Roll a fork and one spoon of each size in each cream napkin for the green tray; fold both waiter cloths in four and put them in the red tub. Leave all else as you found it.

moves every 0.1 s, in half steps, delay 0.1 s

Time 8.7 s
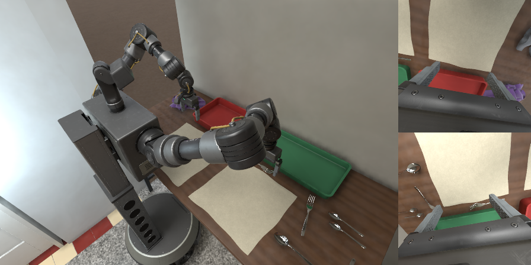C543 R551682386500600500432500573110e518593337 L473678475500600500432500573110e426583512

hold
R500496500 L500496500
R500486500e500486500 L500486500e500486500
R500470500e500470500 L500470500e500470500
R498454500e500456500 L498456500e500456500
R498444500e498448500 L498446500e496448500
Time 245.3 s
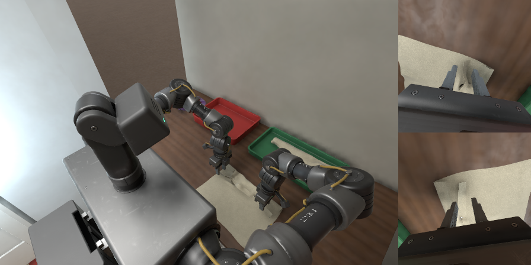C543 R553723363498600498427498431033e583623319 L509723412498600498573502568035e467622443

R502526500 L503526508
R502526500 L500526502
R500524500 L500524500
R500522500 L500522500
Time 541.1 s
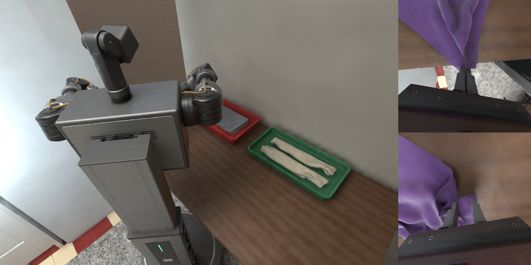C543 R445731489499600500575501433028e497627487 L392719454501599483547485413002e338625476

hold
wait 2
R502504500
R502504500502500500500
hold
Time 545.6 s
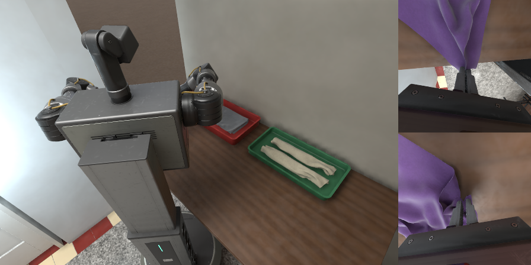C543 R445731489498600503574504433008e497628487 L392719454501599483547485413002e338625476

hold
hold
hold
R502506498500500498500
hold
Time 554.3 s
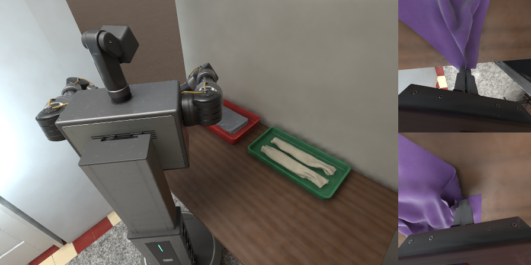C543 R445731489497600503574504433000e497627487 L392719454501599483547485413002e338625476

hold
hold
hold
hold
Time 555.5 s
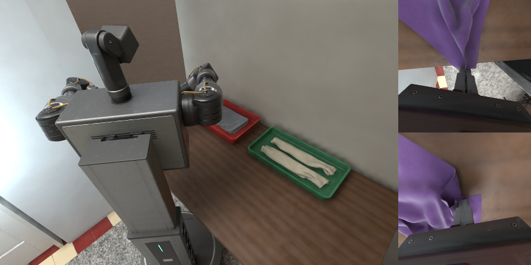C543 R445731489497600503574504433000e497627487 L392719454501599483547485413002e338625476

hold
hold
hold
hold
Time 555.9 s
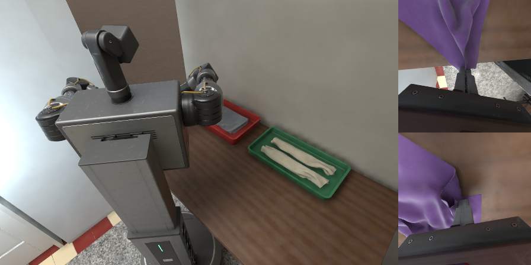C543 R445731489497600503574504433000e497627487 L392719454501599483547485413002e338625476

hold
hold
hold
hold
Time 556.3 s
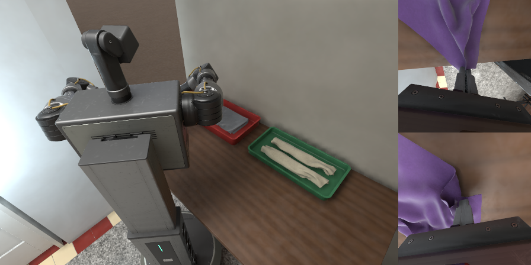C543 R445731489497600503574504433000e497627487 L392719454501599483547485413002e338625476

hold
hold
hold
hold
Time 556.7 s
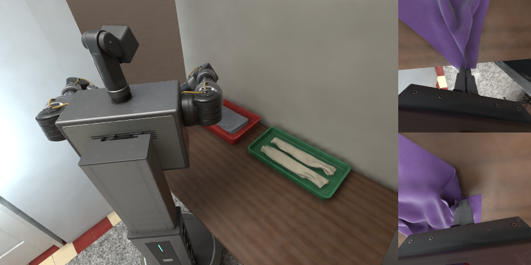C543 R445731489497600503574504433000e497627487 L392719454501599483547485413002e338625476

hold
hold
hold
hold
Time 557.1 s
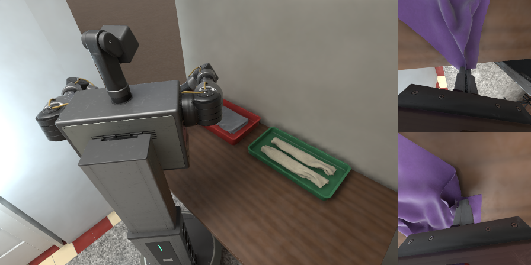C543 R445731489497600503574504433000e497627487 L392719454501599483547485413002e338625476

hold
hold
hold
hold
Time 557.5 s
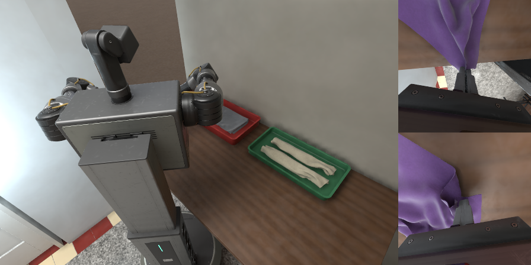C543 R445731489497600503574504433000e497627487 L392719454501599483547485413002e338625476

hold
hold
hold
hold
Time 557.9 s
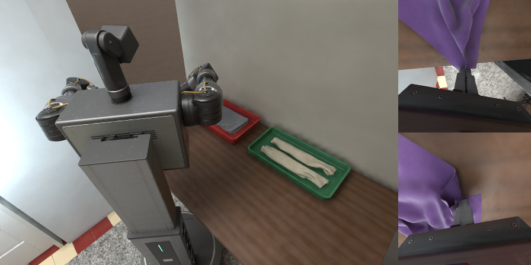C543 R445731489497600503574504433000e497627487 L392719454501599483547485413002e338625476

hold
hold
hold
hold
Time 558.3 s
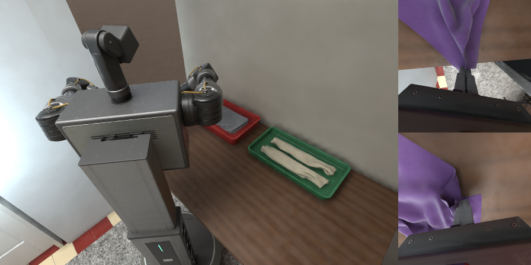C543 R445731489497600503574504433000e497627487 L392719454501599483547485413002e338625476

hold
hold
hold
hold
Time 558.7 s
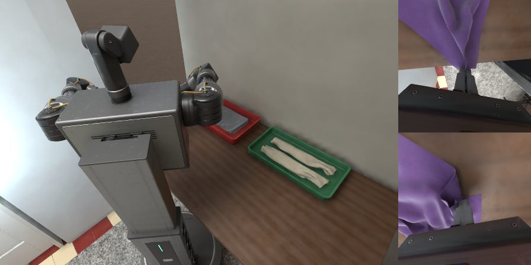C543 R445731489497600503574504433000e497627487 L392719454501599483547485413002e338625476

hold
R504500498498502498509
R508500495498502498516
R510498493496504496500
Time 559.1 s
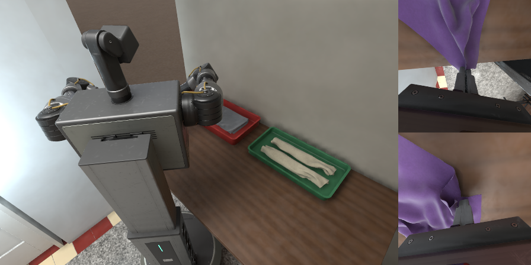C543 R445731489498600503574503433000e497627487 L392719454501599483547485413002e338625476

R510496493498506498522
R508494495498508498500
R508496497500508500505
R506496498500508500500
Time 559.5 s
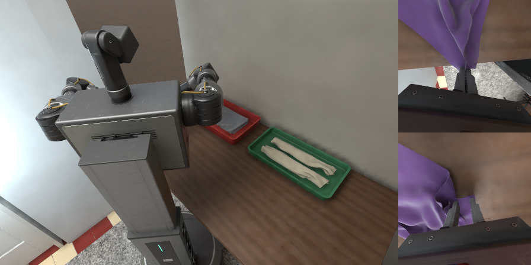C543 R447730488499600501571501430030e498627487 L392719454501599483547485413002e338625476

R506498498500506500500
R504498498
hold
hold
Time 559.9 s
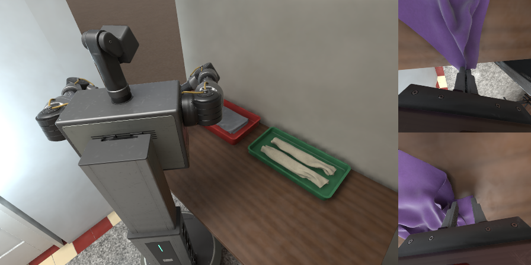C543 R448730488499600501569501428030e499627487 L392719454501599483547485413002e338625476

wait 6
R500502500
R498504500
R498508500
R496508500502502502500
R496510500
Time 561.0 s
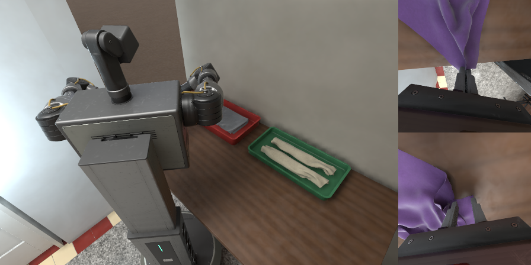C543 R448731488499600501569501428030e499628487 L392719454501599483547485413002e338625476

R496508500
R498510500500500502500
R498508500
R498506500
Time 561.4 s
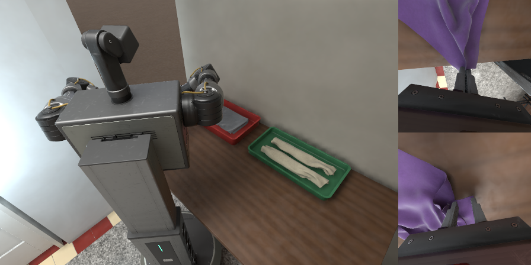C543 R447731488498600502568503427030e499628487 L392719454501599483547485413002e338625476

hold
R498504500
R498504500500500502497
R498504500500500502490
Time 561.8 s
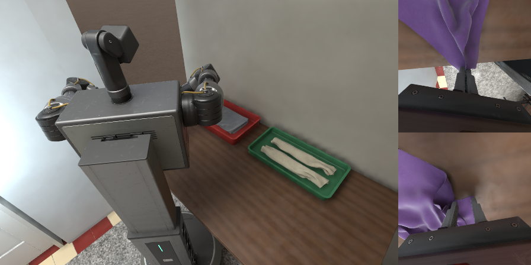C543 R447731488498600502568503427030e499628487 L392719454501599483547485413002e338625476

R500504500500500500490
R500506500500500500508
hold
hold
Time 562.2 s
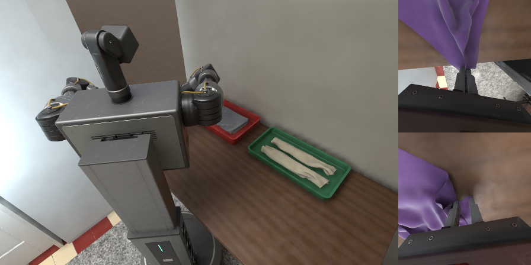C543 R447731488498600502568503427028e499629487 L392719454501599483547485413002e338625476

hold
hold
hold
R502506498500500500494
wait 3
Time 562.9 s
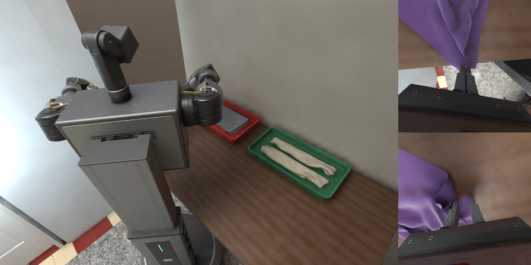C543 R447731488498600502568503427024e500629487 L392719454501599483547485413002e338625476

R500504500500500500496
hold
R500506500
hold
R500506500500500500495
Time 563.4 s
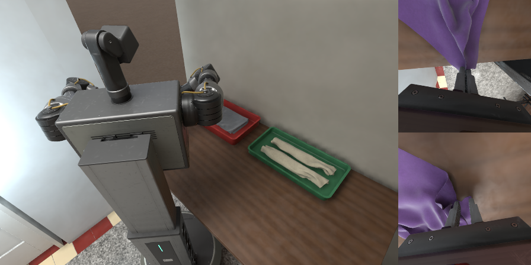C543 R447731488498600502568503427021e500629487 L392719454501599483547485413002e338625476

hold
hold
hold
R500504500500500500495
hold
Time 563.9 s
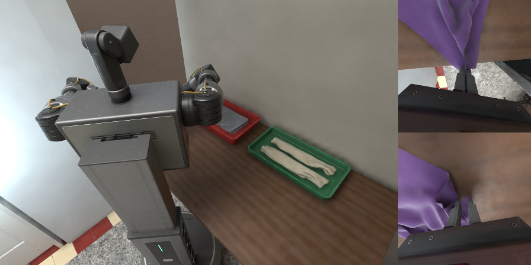C543 R447731488498600502568503427016e499629487 L392719454501599483547485413002e338625476

R502506500
hold
R502506500500500500497
hold
hold
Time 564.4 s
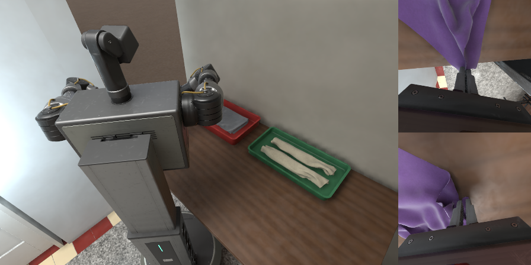C543 R447731488498600502568503427008e500629487 L392719454501599483547485413002e338625476

hold
R500506500500500500497
hold
hold
hold
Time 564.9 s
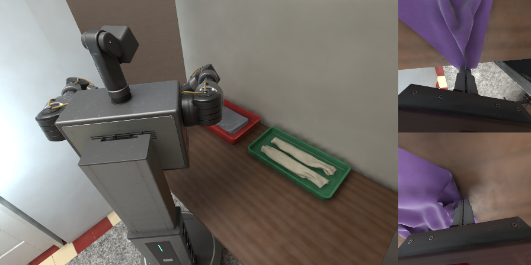C543 R447731488497600503568504427000e500629487 L392719454501599483547485413002e338625476

hold
hold
R502504500
hold
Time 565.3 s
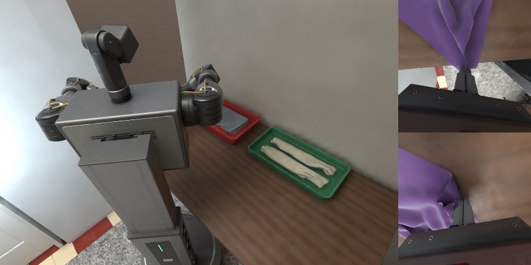C543 R447731488497600503568504427000e500629487 L392719454501599483547485413002e338625476

R502506500
hold
hold
hold
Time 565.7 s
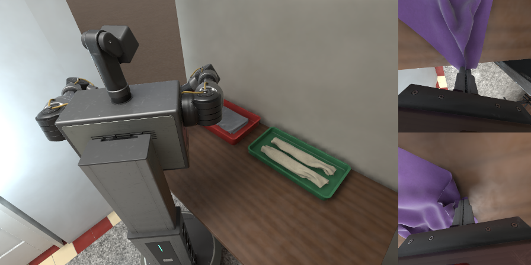C543 R447731488497600503568504427000e500629487 L392719454501599483547485413002e338625476

hold
hold
hold
hold
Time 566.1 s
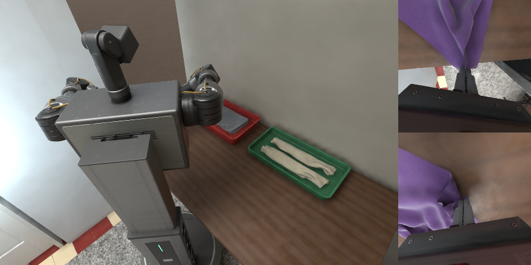C543 R447731488497600503568504427000e500629487 L392719454501599483547485413002e338625476

hold
hold
hold
hold
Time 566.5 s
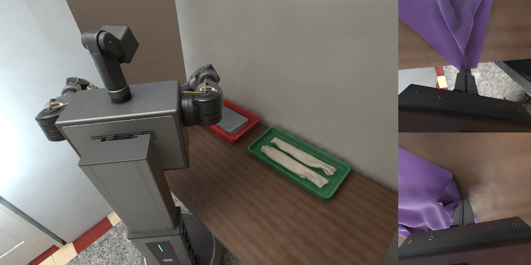C543 R447731488497600503568504427000e500629487 L392719454501599483547485413002e338625476

hold
hold
hold
hold
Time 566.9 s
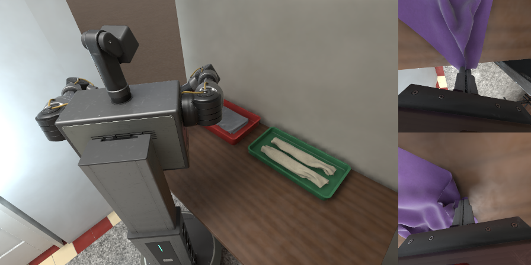C543 R447731488497600503568504427000e500629487 L392719454501599483547485413002e338625476

hold
hold
hold
hold
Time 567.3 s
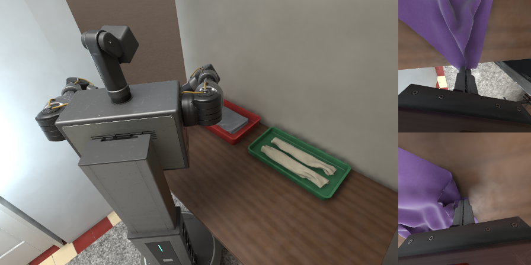C543 R447731488497600503568504427000e500629487 L392719454501599483547485413002e338625476

hold
hold
hold
hold
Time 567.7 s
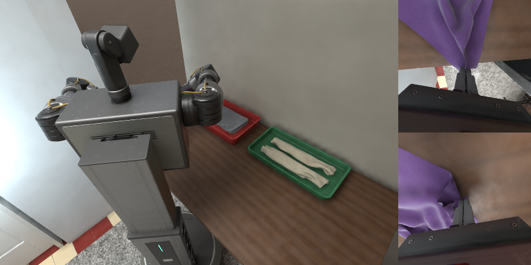C543 R447731488497600503568504427000e500629487 L392719454501599483547485413002e338625476

hold
hold
hold
hold
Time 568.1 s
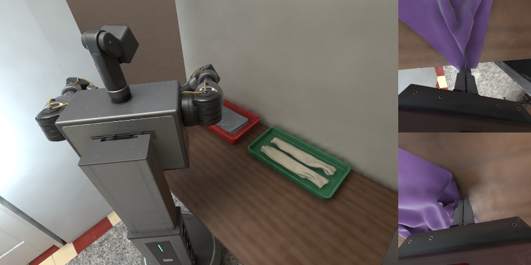C543 R447731488497600503568504427000e500629487 L392719454501599483547485413002e338625476

hold
hold
hold
hold
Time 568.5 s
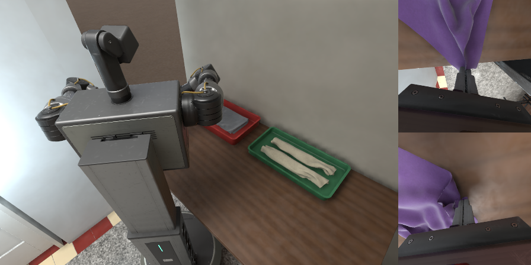C543 R447731488497600503568504427000e500629487 L392719454501599483547485413002e338625476

hold
hold
hold
hold
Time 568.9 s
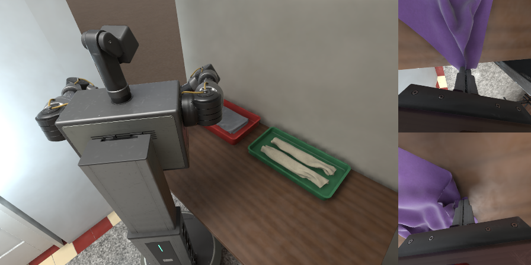C543 R447731488497600503568504427000e500629487 L392719454501599483547485413002e338625476

hold
hold
hold
hold
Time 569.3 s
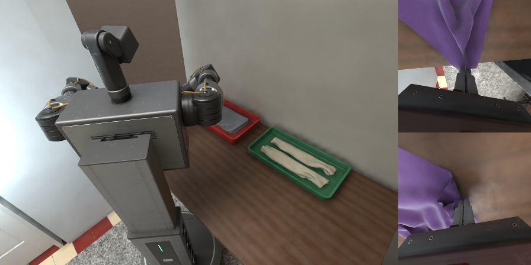C543 R447731488497600503568504427000e500629487 L392719454501599483547485413002e338625476

hold
hold
hold
hold
